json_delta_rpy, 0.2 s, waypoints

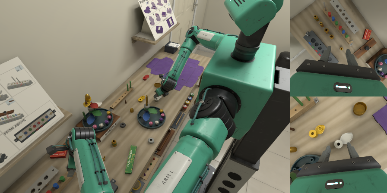R 485 -256 65, 45 -22 -86, -43 -90 0, 56. L 514 515 254, 33 28 -90, 65 -76 1, 51. Base. Camera 72 670 975, 37 -64 -67, -87 -49 0

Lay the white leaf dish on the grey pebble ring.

{"right": {"position": {"x": 8.3, "y": -2.4, "z": -9.6}, "grip": 0.45}, "left": {"position": {"x": -0.1, "y": 0.0, "z": 0.1}}, "base": {"forward": 0.0, "left": 0.1, "turn_left": 0.0}}
